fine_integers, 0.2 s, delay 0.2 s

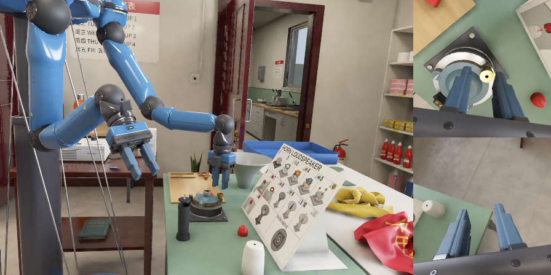R 431 -421 275, 57 -44 -69, -69 -71 -11, 35. L 585 13 111, 0 0 -100, 86 -52 0, 32. Base. Camera 641 -1115 493, -10 98 -18, 99 11 5
43115,-42149,27517,24968,-10814,11198,3532,58515,1337,11052,-27349,-15403,-25,3174,0,0,0

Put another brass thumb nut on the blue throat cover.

43119,-42073,27565,24961,-10809,11204,3532,56472,9362,12119,-18842,-25098,83,3474,-3,2,0
